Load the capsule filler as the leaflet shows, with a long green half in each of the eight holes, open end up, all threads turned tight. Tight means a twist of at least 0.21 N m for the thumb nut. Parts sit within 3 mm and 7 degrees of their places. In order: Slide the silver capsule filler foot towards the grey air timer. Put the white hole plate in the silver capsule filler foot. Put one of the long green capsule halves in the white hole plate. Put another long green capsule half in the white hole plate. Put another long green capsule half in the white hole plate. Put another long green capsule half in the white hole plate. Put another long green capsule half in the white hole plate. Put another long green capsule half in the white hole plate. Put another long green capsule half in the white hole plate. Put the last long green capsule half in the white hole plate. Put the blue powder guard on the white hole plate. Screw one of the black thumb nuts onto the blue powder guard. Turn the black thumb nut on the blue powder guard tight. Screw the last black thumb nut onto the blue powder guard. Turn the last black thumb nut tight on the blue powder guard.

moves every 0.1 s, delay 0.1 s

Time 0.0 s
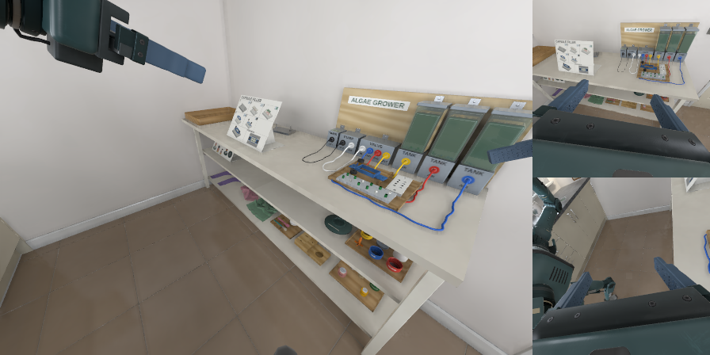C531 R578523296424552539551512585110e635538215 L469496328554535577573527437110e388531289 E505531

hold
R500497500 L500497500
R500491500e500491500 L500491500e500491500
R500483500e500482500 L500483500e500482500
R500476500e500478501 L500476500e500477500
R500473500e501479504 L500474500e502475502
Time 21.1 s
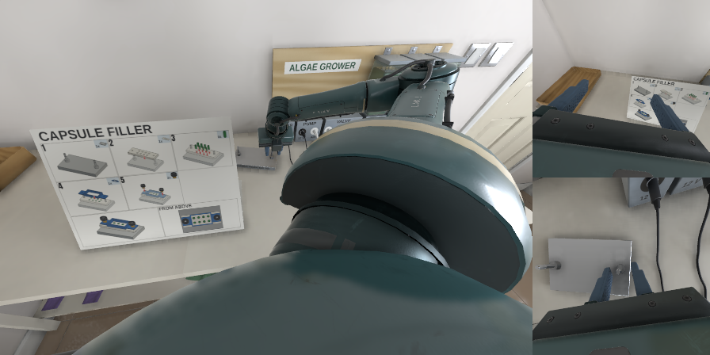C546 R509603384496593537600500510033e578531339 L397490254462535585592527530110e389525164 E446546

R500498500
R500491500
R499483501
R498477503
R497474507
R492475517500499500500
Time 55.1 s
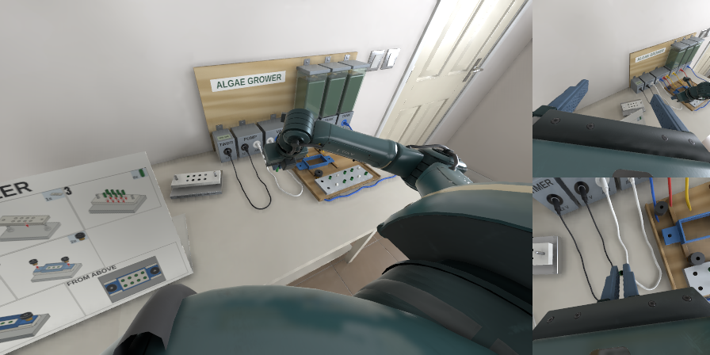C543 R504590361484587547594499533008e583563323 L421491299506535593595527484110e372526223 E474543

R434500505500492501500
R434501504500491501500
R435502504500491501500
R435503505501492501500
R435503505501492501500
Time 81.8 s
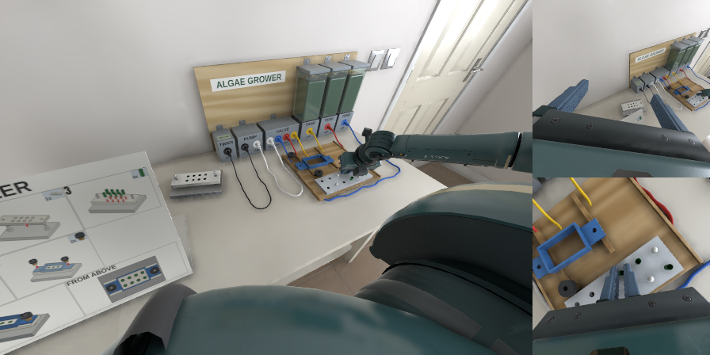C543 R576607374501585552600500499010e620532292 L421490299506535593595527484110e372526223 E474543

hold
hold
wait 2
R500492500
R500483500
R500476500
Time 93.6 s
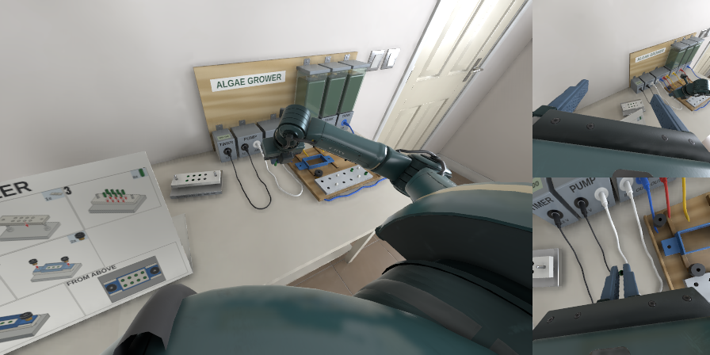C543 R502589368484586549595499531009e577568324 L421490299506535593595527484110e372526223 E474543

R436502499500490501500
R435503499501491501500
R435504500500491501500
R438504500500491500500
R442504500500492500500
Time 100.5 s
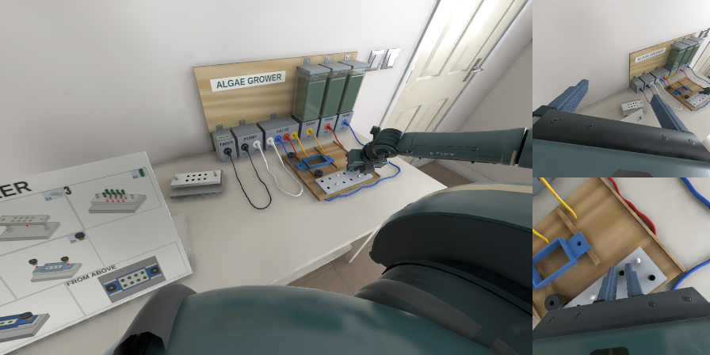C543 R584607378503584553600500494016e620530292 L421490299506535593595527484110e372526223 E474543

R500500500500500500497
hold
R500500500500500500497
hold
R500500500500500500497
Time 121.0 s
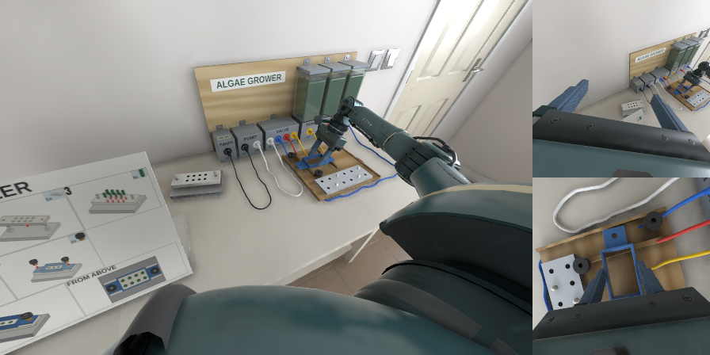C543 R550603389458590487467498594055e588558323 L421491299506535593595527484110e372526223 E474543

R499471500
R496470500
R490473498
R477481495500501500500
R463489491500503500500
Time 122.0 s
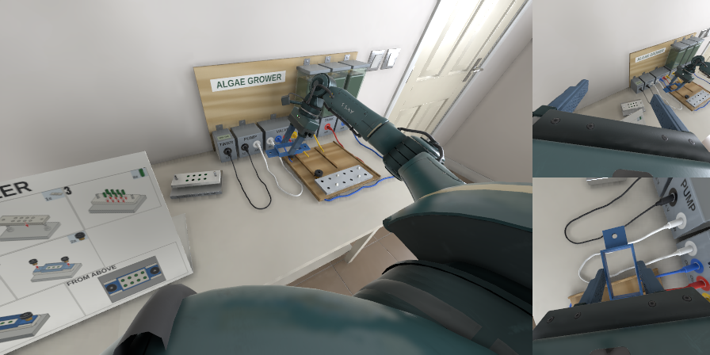C543 R514587381458590490474498596055e579559327 L421490299506535593595527484110e372526223 E474543

R437500484499503500500
R438500485500503500500
R438501485501503500500
R438502485500504501500
R439503484500504501500
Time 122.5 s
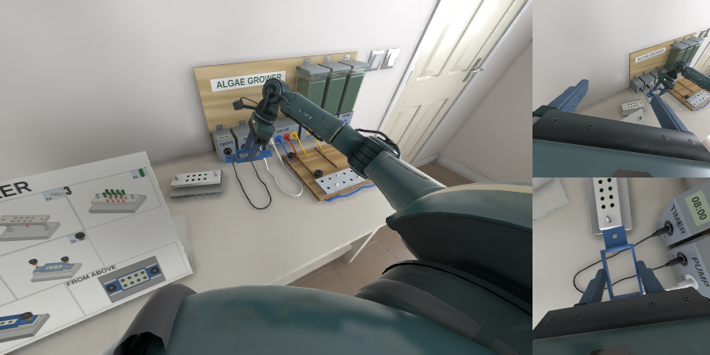C543 R480587373457590492480499598055e558561331 L421490299506535593595527484110e372526223 E474543

R438504484500503500500
R439504485500503500500
R443504486500503500500
R450505487500503500500
R463506491
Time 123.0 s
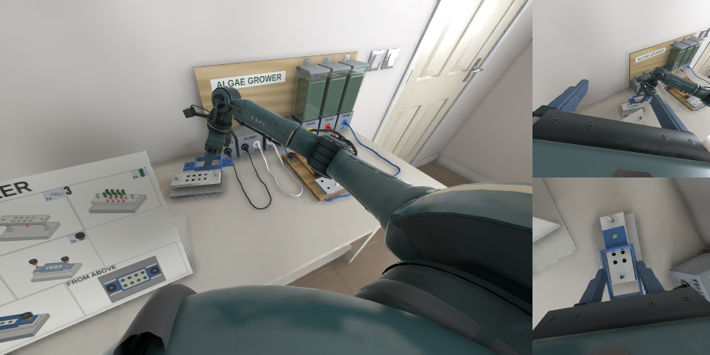C543 R448590365457590494486500599055e534559331 L421490299506535593595527484110e372526223 E474543

R476507494501502501500e480503494
R487510497
R495512499500500500500
R499509500
hold
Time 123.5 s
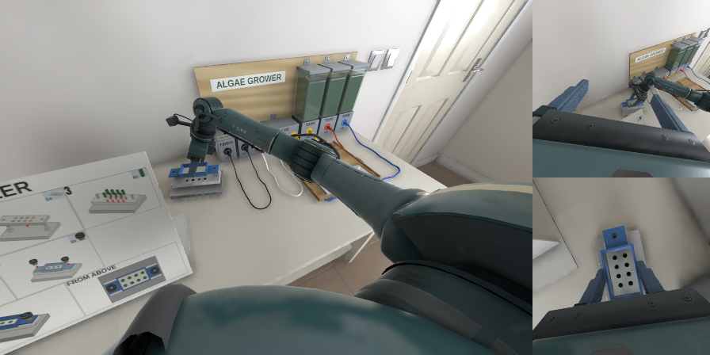C543 R440595364457590495487499599055e528561328 L421491299506535593595527484110e372526223 E474543

hold
hold
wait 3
R500502499
R500504499
R500505499
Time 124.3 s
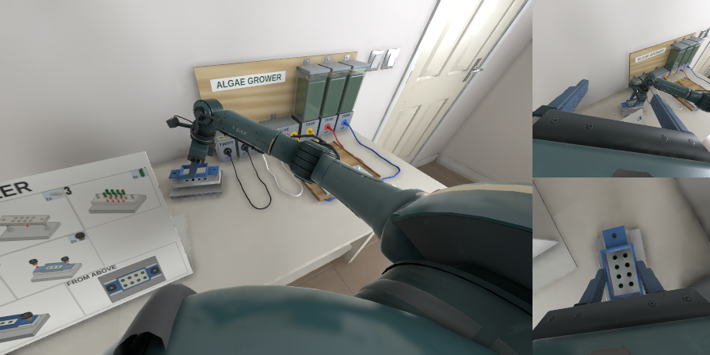C543 R440596363457590495487499599055e528561328 L421491299506535593595527484110e372526223 E474543

R500506500
R500508500
R500509500500500499500
R500508500
R500507500
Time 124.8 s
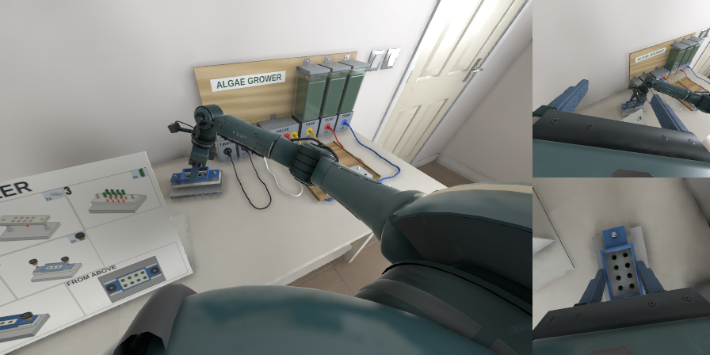C543 R440600363457590495487499599055e527563328 L421491299506535593595527484110e372526223 E474543

R500505500
R500502500
hold
hold
R501501500500500500513
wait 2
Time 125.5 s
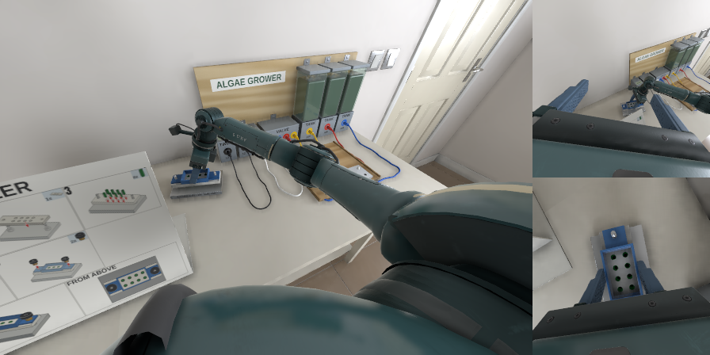C543 R441601363457590495487499599063e528563328 L421491299506535593595527484110e372526223 E474543

hold
R499495500
R499487500
R504481502500500499496
R512479506500500498500
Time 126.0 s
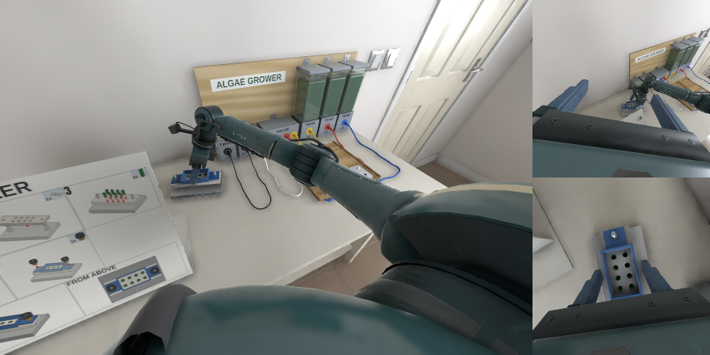C543 R440598363457590495487499599067e528561328 L421491299506535593595527484110e372526223 E474543

R524483511501499497496
R538492516501499495500
R546498520501499493496
R549500522501499493500
R549500522501499493500
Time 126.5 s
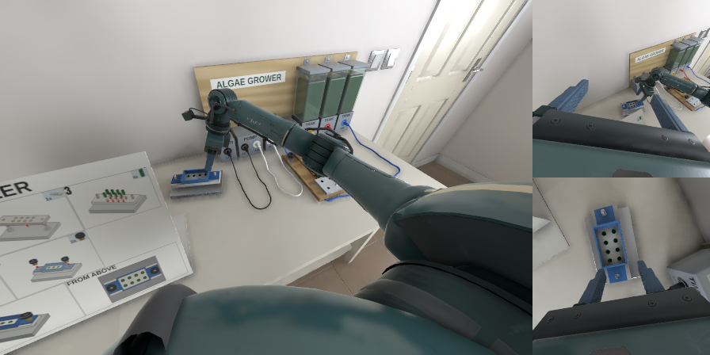C543 R459592371465594496486498599056e540557332 L421490299506535593595527484110e372526223 E474543

R550501522501499492500
R550502522501499492500e522497502
R550503522501500493500e521499501
R550503522501500493500
R550503522501499492500
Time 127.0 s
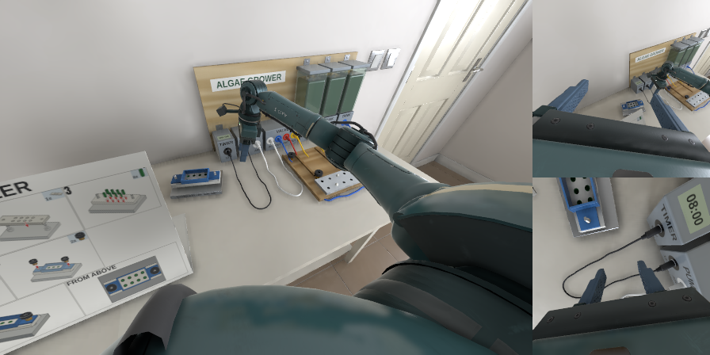C543 R486593383478598498485499599056e552555333 L421491299506535593595527484110e372526223 E474543

R550504522502499492500
R550504522502499493500
R549504522501499493500
R549505522501499492496
R546507520501499493500
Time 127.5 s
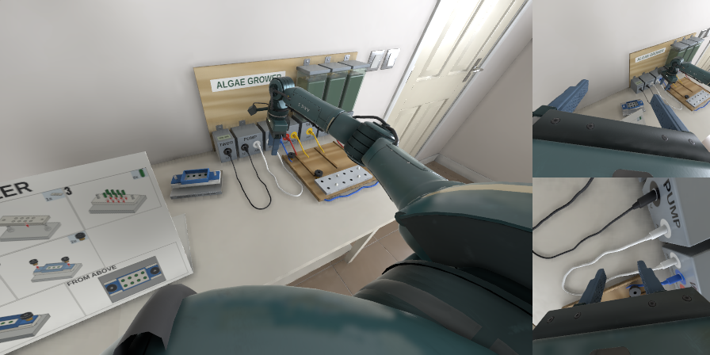C543 R514595394492600500482499598056e561552334 L421491299506535593595527484110e372526223 E474543

R538508517501500494496
R527510512501500496496
R513513506501500498496
R505512502500500499496
R501506500
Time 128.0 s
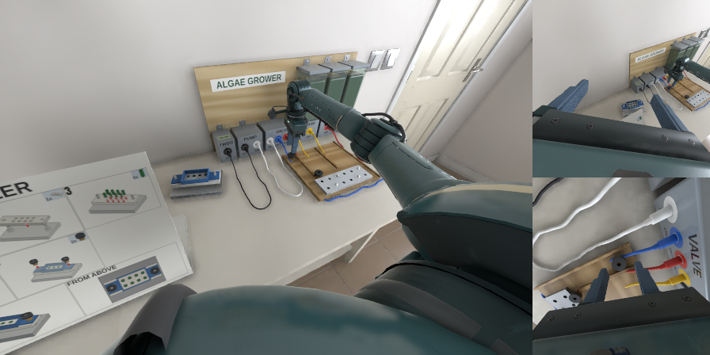C543 R529600401499600501482499598044e562552333 L421491299506535593595527484110e372526223 E474543

hold
R499500500
hold
hold
R500500500
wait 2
R500507498501502500496
R500514496501504500500
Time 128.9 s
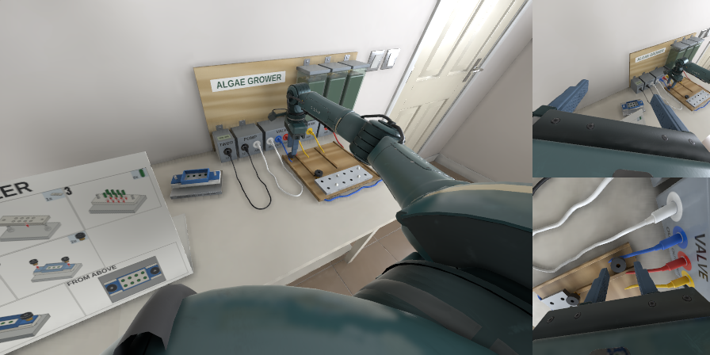C543 R529601401499600501482499598044e563552333 L421491299506535593595527484110e372526223 E474543

R501516497500503500495
R501513498500501500497
R500508499
hold
hold
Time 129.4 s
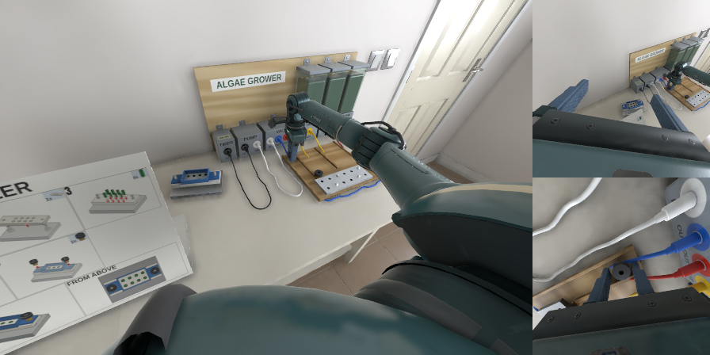C543 R529608400500600502486498599037e564555332 L421491299506535593595527484110e372526223 E474543

R500499500500500500495
hold
R500500500500500500495
hold
R500500500500500500495
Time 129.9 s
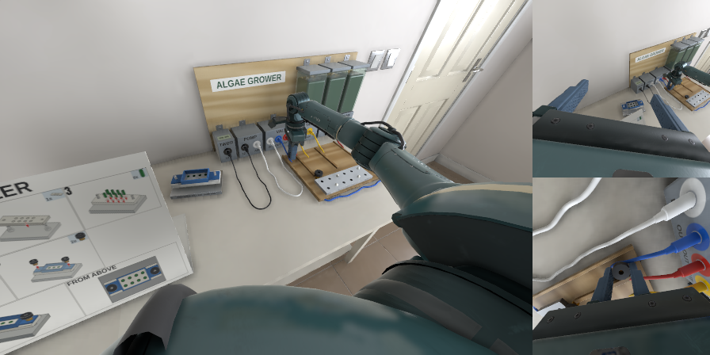C543 R529608400500600502486498599028e564555332 L421491299506535593595527484110e372526223 E474543

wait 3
R500491500
R500482500
R500475501
R499471500
R497470499
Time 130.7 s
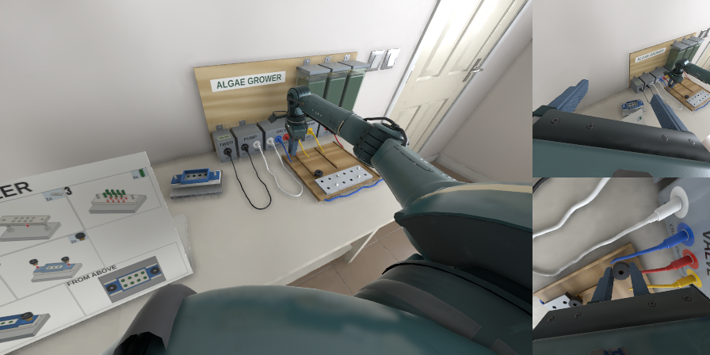C543 R529599400500600502486498599028e565551333 L421491299506535593595527484110e372526223 E474543

R492473497500499500500
R480480490500496500500
R467487484499493500500
R458493480499492499500
R453496477500491500500
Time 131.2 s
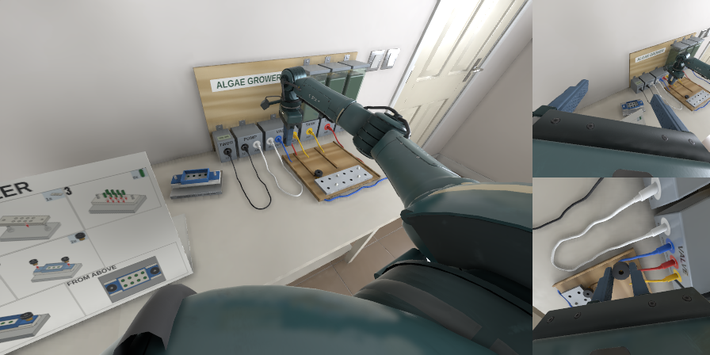C543 R518588395500600501479499598028e560548334 L421491299506535593595527484110e372526223 E474543

R452498477500491500500e479506500
R453499477500491500500
R452500477500491501500
R452500477500491501500
R452500476499491500500
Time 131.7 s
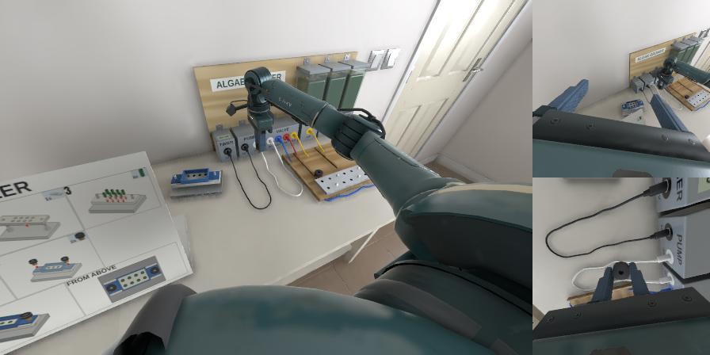C543 R492587382499600501462498593028e547549335 L421490299506535593595527484110e372526223 E474543

R453501477500491500500
R453503477500491500500
R455504478500492500500
R461505481500493500500
R470506485500494501500
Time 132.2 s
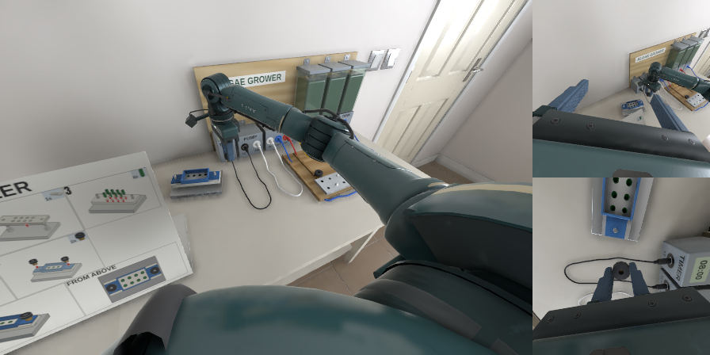C543 R466589370500600501448499585028e528548332 L421490299506535593595527484110e372526223 E474543

R482510491500496501500
R493513496
R499510499
hold
hold
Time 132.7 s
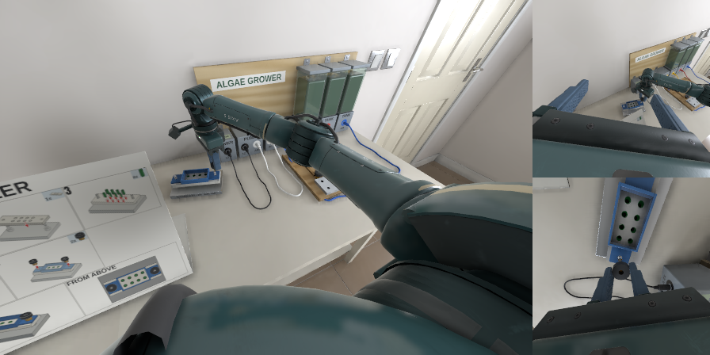C543 R460593367499600501444499583028e525550330 L421490299506535593595527484110e372526223 E474543

hold
R500500501
hold
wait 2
R497501497
R495502496500500499500
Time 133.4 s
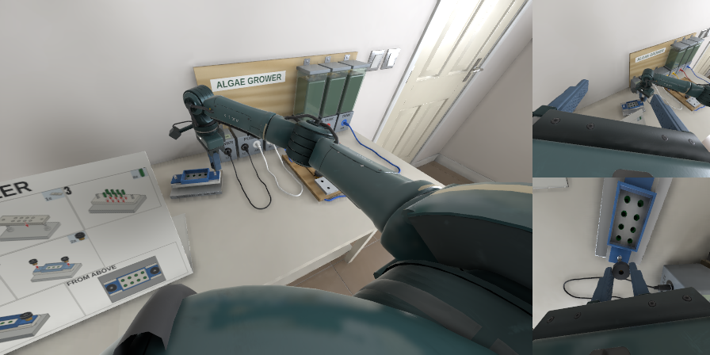C543 R460593367499600501444499583028e524550330 L421490299506535593595527484110e372526223 E474543

R496505497
R498506499
R500508500
R500509500
R500506500
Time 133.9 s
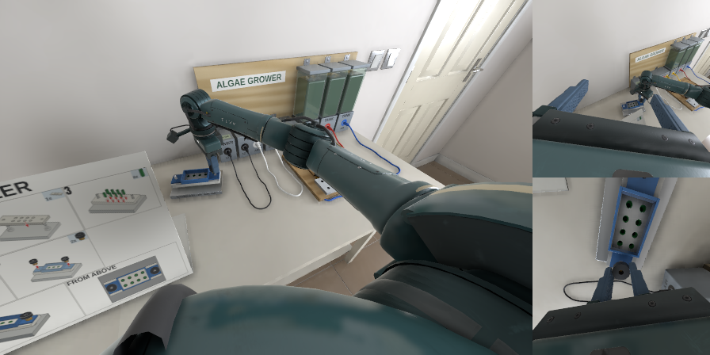C543 R458597366500600501444499583028e523551329 L421490299506535593595527484110e372526223 E474543

hold
hold
R500502500500523500500e499506498
R500502500500546500500
R500502500500554500500
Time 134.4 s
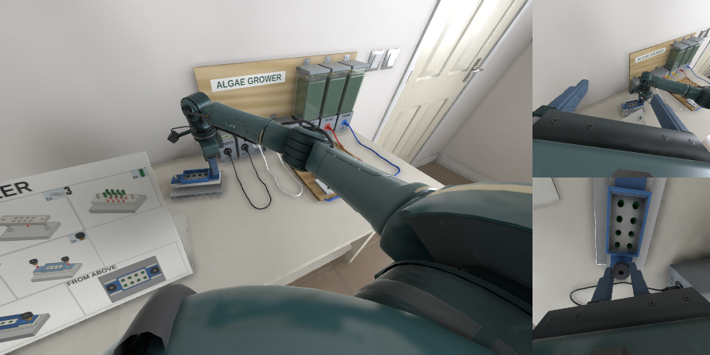C543 R458597366500600501473499596028e522553329 L421491299506535593595527484110e372526223 E474543

R500501500501556500500
R500501500501557500500
R500501500501556500500
R500501501501556500500
R500501501501555500500e497508497
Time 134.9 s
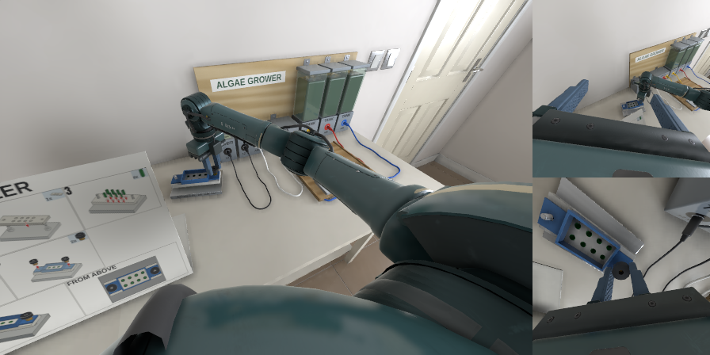C543 R458597365500600501570499571028e522555328 L421491299506535593595527484110e372526223 E474543

R500501501501556500500
R500501501501555500500
R501501501501555500500
R501501501501556500500
R501501501500556499500
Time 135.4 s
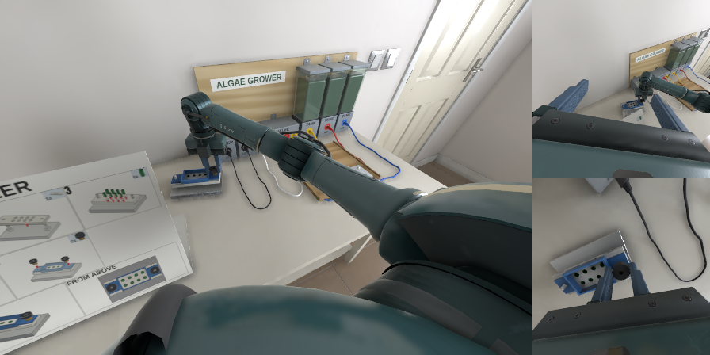C543 R458597365500600501597500475028e521558327 L421490299506535593595527484110e372526223 E474543

R501501501500555499500
R501501501501555499500
R502501501500555499500
R502501501500556500500
R502501501500548499510
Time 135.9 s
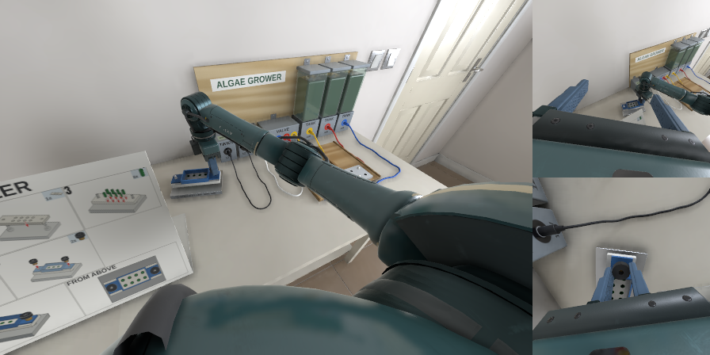C543 R458597365500600501528501404028e519561325 L421490299506535593595527484110e372526224 E474543

R502501500500509499508
R500499499500467500500
R499498500500449500500
R499499500500445500500
R500500500500445500500
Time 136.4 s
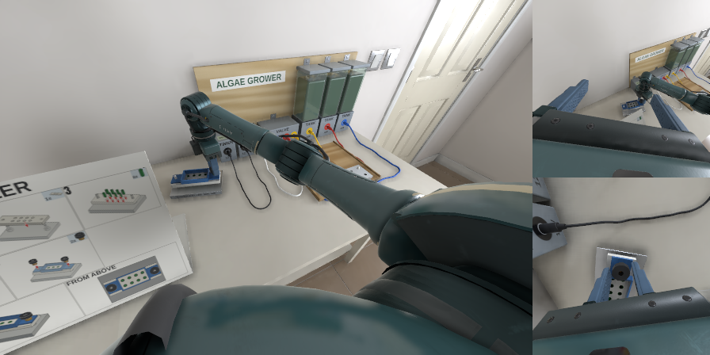C543 R458597365501600501568500426036e520559326 L421490299506535593595527484110e372526223 E474543

R500499500500445500500
R500500500499445500500
R500500500499445500500
R500500500500445500500
R500500500500444500500
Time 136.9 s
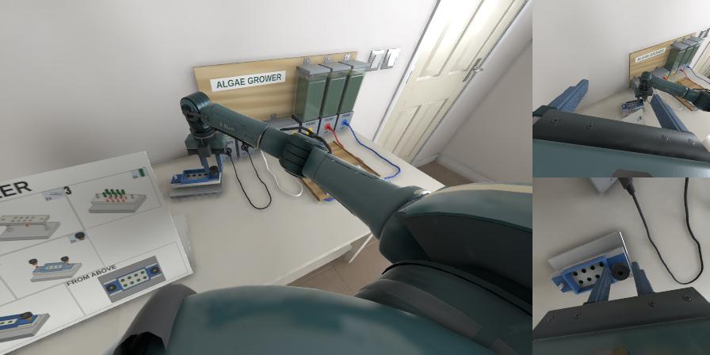C543 R458597365501600501598499521036e522555328 L421490299506535593595527484110e372526223 E474543

R500500500500444500500
R500499500500445500500e501498501
R500500500499445500500
R499501500499445500500
R500500500500444500500
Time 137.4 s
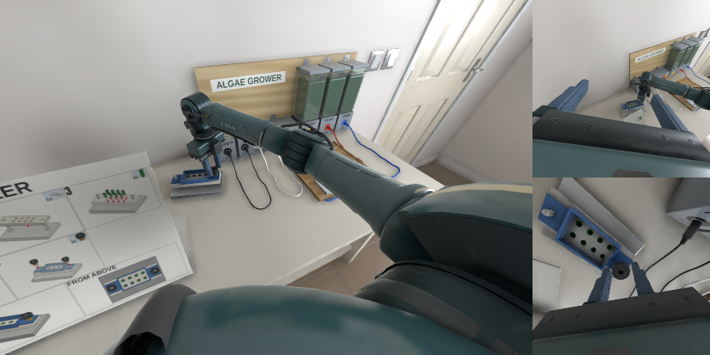C543 R458597366500600501531499595036e522553329 L421491299506535593595527484110e372526223 E474543

R500500500500444500500
R500499500500445500500
R500500500499452500489
R500500500500492500500
R500500500500533500500
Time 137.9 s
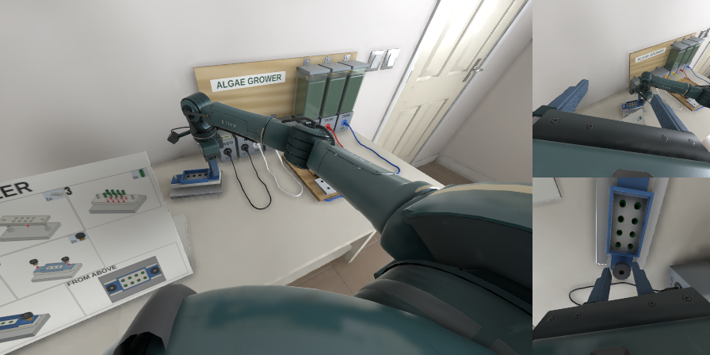C543 R458597366500600501457499590029e523551329 L421491299506535593595527484110e372526223 E474543

R500500500500552500500e498508497
R500500500500555500500
R500500500500556500495
R500500500501556500500
R500500500501555500500
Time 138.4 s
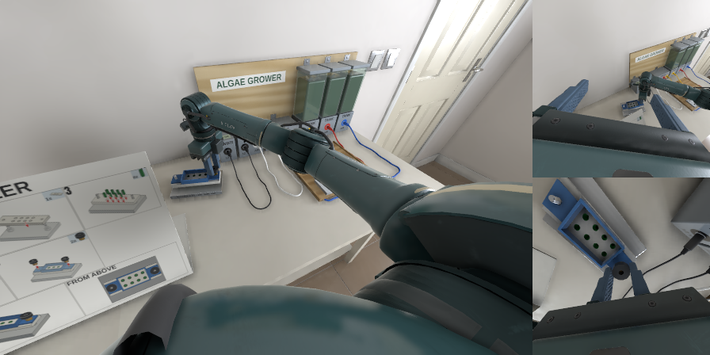C543 R458597365500600501554499584029e522554328 L421491299506535593595527484110e372526223 E474543

R500500500500556500500
R500500501501556500500
R500500501501555500500
R501500501500555500500
R501500501500555500500
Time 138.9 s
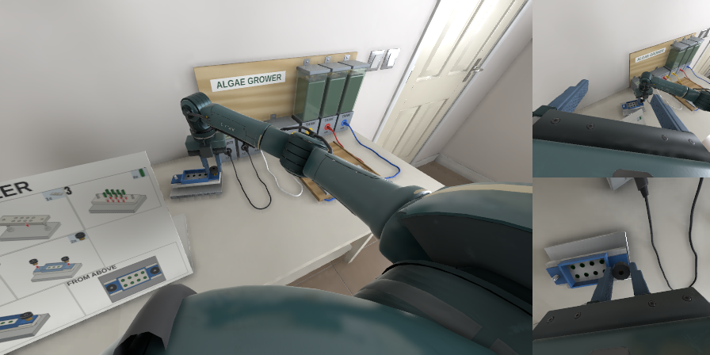C543 R458597365500600501600500496029e521556328 L421491299506535593595527484110e372526223 E474543

R501500501501555500500e497508497
R501500501501556500500
R501500501500556500500
R501500501500555500500
R501500501500556500500
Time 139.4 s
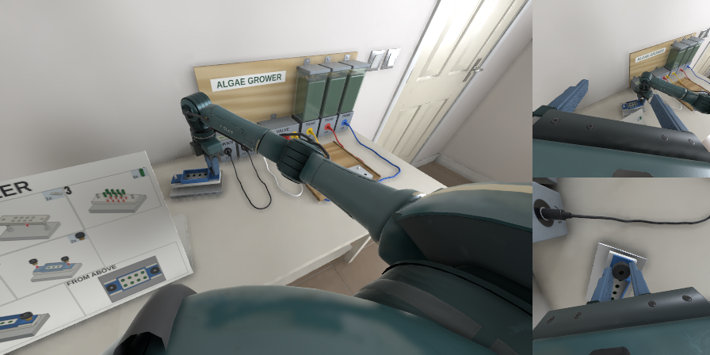C543 R458597365500600501547501412029e520559326 L421490299506535593595527484110e372526223 E474543

R501500500500552500500
R501500500500533499500
hold
hold
R501500500500500500500
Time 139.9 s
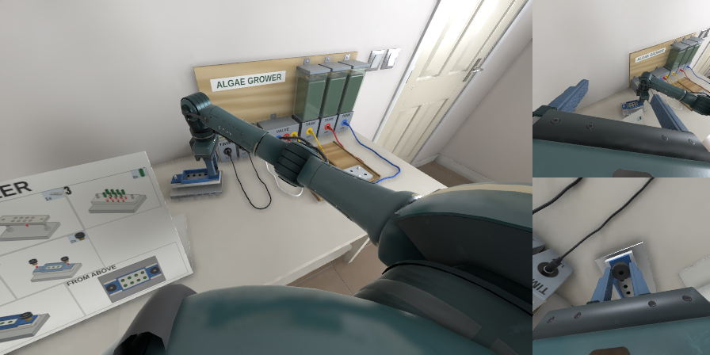C543 R458597365500600501498501400029e519560325 L421490299506535593595527484110e372526223 E474543

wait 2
R501500500500476500510
R501500500500453500507
R500500500500445500500
R500500500500445500500e502496502
R500499500500445500500
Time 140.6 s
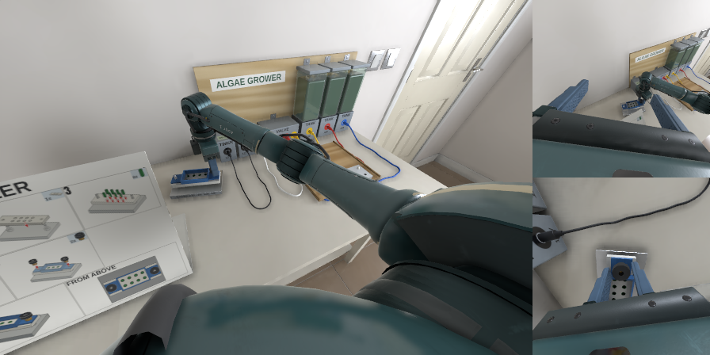C543 R458597366500600501560500420036e520558326 L421490299506535593595527484110e372526223 E474543

R500500500500445500500
R500500500500444500500
R500500500500444500500
R500500500500444500500
R500500500500445500500
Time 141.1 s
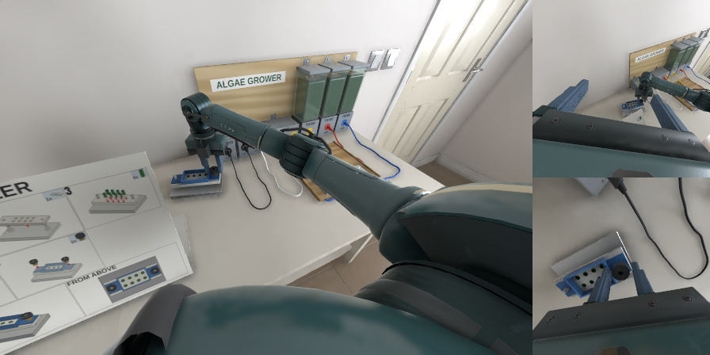C543 R458597366500600501599500512036e522555328 L421491299506535593595527484110e372526223 E474543

R500500500500445500500e501499501
R500499500500445500500
R500500500500445500500
R500500500500445500500
R500500500499445500500
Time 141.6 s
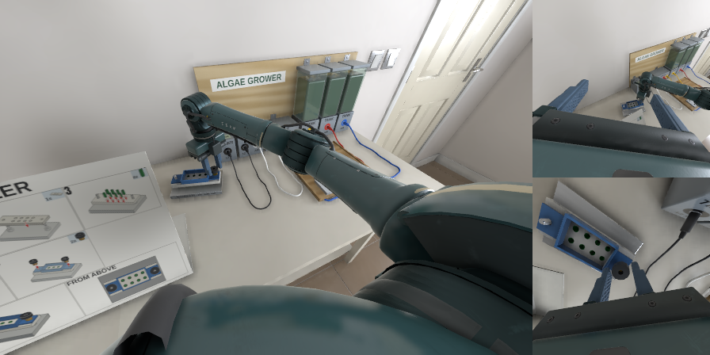C543 R458597366500600502540499592036e523553329 L421491299506535593595527484110e372526223 E474543

R500500500499445500500
R500500500500445500500
R500500500500452500489
R500500500500491500500
R500500500500533500500
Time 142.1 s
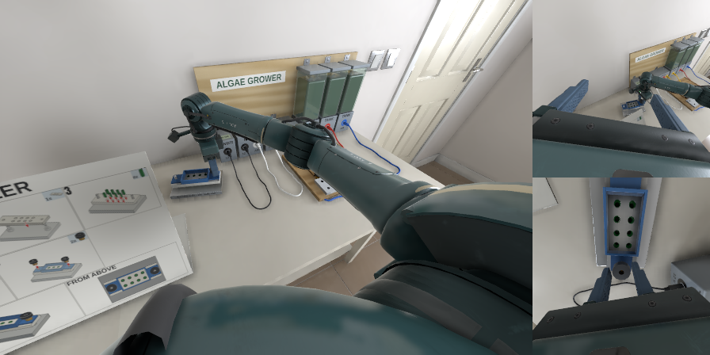C543 R458597366500600501452499588030e523551330 L421490299506535593595527484110e372526223 E474543

R500500500500552500500e498506498
R500500500500555500500
R500500500500555500495
R500500500500556500500
R500500500501556500500
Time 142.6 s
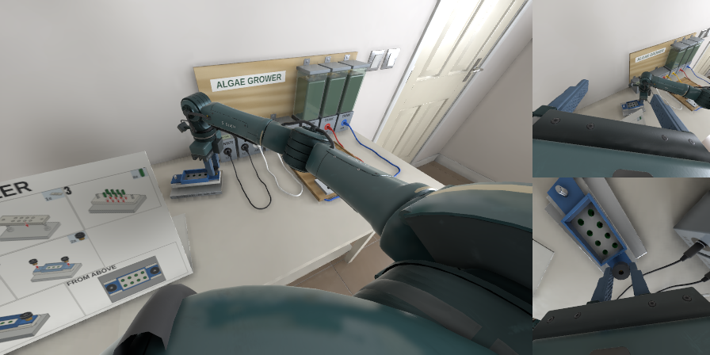C543 R458597365500600501544499590029e523553329 L421490299506535593595527484110e372526223 E474543

R500500501501556500500
R500500501500556500500e496506497
R500500501500555500500
R500500501501555500500
R501500501501556500500
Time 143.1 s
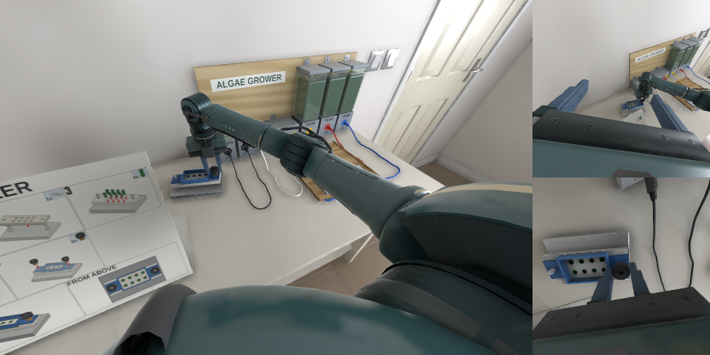C543 R458597365500600501600500506029e522556328 L421491299506535593595527484110e372526223 E474543

R501500501500556500500
R501500501500556500500
R501500501500555500500e495508496
R501500501500556500500
R501500501500555500500
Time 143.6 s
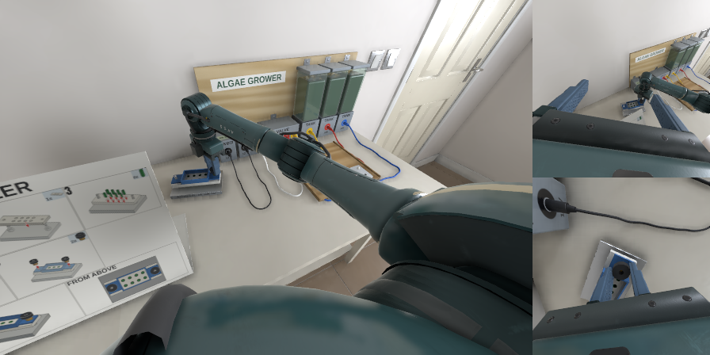C543 R458597365500600501556501417029e520560326 L421491299506535593595527484110e372526223 E474543

R501500501500548499510
R501500500500509499507
R501500499500468500500
R500500500500448500500
R500500500500444500500
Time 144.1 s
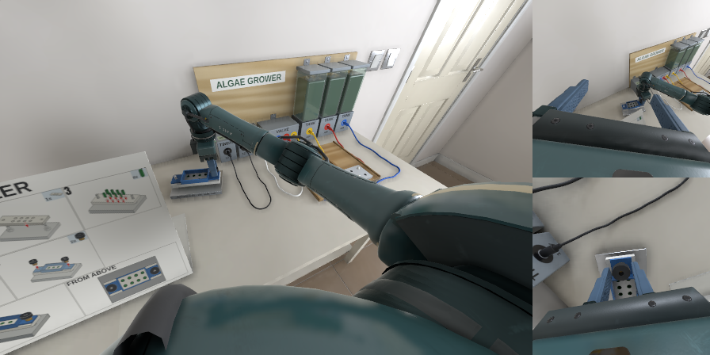C543 R458597365501600501541501409036e520559326 L421491299506535593595527484110e372526223 E474543

R500500500500445500500
R500500500499445500500
R500500500499445500500
R500500500500444500500
R500500500500445500500e502498501
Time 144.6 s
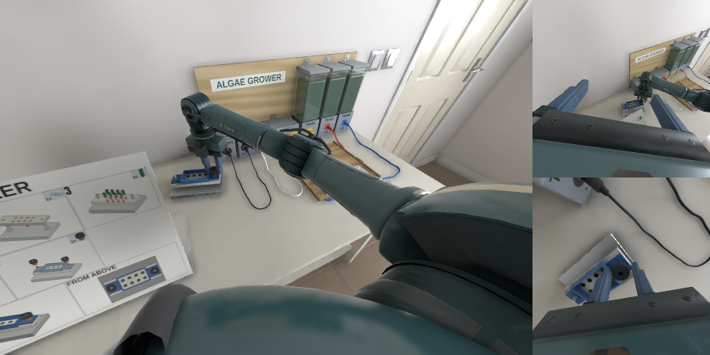C543 R458597366501600501600499491036e522555328 L421491299506535593595527484110e372526223 E474543

R500500500500445500500
R499500500500445500500
R500499500500445500500
R500500500499445500500
R500500500499445500500
